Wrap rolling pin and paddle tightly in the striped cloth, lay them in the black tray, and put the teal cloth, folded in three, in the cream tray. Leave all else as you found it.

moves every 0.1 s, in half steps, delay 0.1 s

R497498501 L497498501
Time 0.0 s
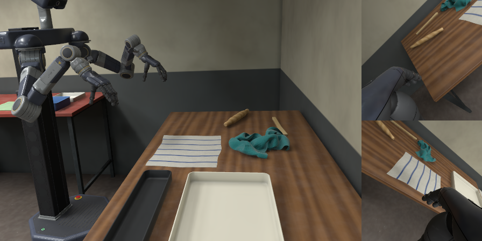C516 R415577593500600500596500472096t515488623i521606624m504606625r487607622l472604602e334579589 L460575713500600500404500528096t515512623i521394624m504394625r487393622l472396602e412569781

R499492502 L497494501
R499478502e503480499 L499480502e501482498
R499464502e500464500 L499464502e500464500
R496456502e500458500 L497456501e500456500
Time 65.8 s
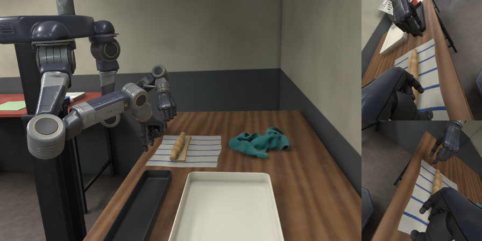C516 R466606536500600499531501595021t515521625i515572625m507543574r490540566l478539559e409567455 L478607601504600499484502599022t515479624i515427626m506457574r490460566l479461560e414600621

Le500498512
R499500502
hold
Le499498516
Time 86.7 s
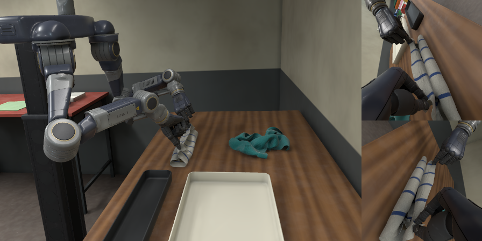C516 R491609539545589491525497597000t515533624i518545624m506545563r490543556l478542551e411574462 L501609598545589494507503600000t513461626i517449626m507455563r490457556l478458551e416591654

R460518507495500485500 L462514507498502484500e445448581
R450526511497500486500 L449528509499500487500e459398636
R442536512498500489500 L437540512497500491500e473374633
R457526508498500492500 L453530510496500495500e488410581
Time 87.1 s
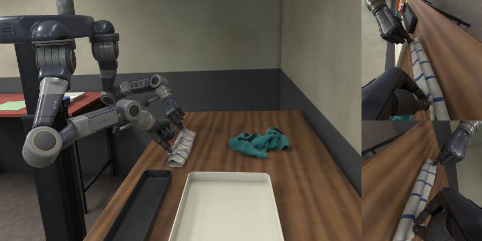C516 R482614541555583489524496597000t515533624i518545624m506545563r490543556l478542551e395577464 L491614599555583493508503600000t513461626i517449626m507455563r490457556l478458551e406573676

L481512504e499462531
L498504499500500500500
R501502498
L499500502
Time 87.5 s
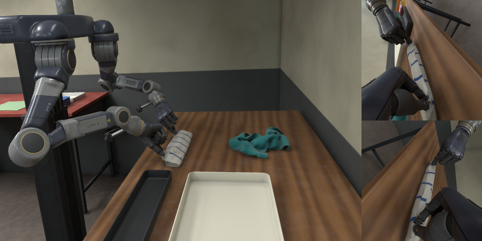C516 R478616541557581489524496597000t515533624i518545624m506545563r490543556l478542551e393577464 L487616600557582492508504600000t513461626i517449626m507455563r490457556l478458551e405568680

hold
hold
hold
Rt502516495i502489494m500500501r500499501l501499501 Lt504480493i503517493m500500501r500501501l500501501
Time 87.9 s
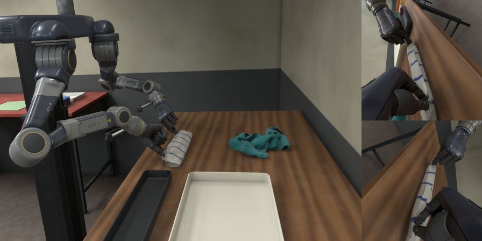C516 R478616541557581489524496597000t515533624i518545624m506545563r490543556l478542551e393577464 L487616600557582492508504600000t513461626i517449626m507455563r490457556l478458551e405568680

Rt501508498i500501499m500499505r500497503l501498503 Lt503492497i501505498m500501505r500503503l500500503
Rt500501500i498512501m500500506r500498505l500499505 Lt502504498i499493499m500501509r500503508l501502507
Rt500498500i497514501m500498508r500498509l501498507 Lt502507498i498490499m500499508r500501505l501501504
Rt501496501i498514501m500500507l500499505 Lt502508498i498489499m500500506r500500504
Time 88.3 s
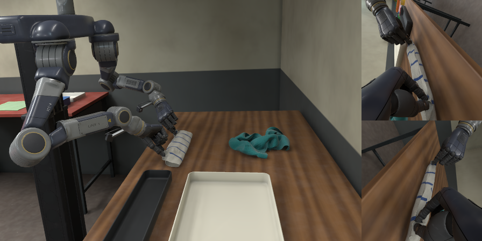C516 R478616541557582489524496597000t514535624i517550624m506544567r490541559l479541554e393577464 L488616600557582492508504600000t513461625i517448625m507456567r490459559l478459554e405568680

Ri499508501l500499503 Li499493500r500500502l500500502
Rt500499500i499502500l500500502 Lt500502500i499498501
Ri500499500 Li500500501m500501501r500500502
Lt500499501r500500502
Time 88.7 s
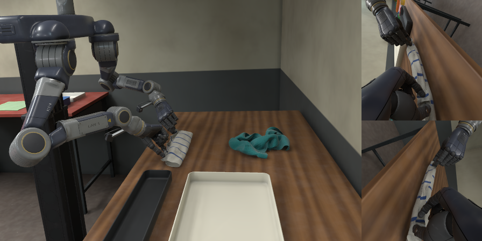C516 R478616541557582489524496597006t515532624i515562625m506544574r490540566l478539559e393577464 L488616600557582492508504600007t515469624i515438625m507456573r490460564l478460558e405568680

Rt500497500i500502500 Lt500502501i500498500
R488490500504500512500t500489500i499511500 L489490502501498510500t500511500i500489500l500501501e518484516
R475476498508502529500t500481500i499519500 L476478508503496525500t500519500i500481500l501501501e544456536
R481460497513514535500t500475500i499525500 L483462515499486535500t500525500i500475500e555436543
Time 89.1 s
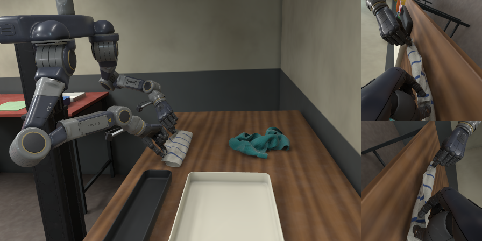C516 R476615541551586491525496597014t515526624i515567625m506544574r490540566l479539560e396576462 L486615601552585493507504600015t515474625i515432626m507457574r490460565l478461559e410564684

R497448491520530535500t500473500i500527500 L503448521491470539500t500527500i500473500e550436537
R507452490523542531500t500479500i500520500 L513450520486458536500t500521500i500480500e527460520
R511466490520548527500 L513464513489452531500e509494504
R516480494516552523500 L514480504491448528500
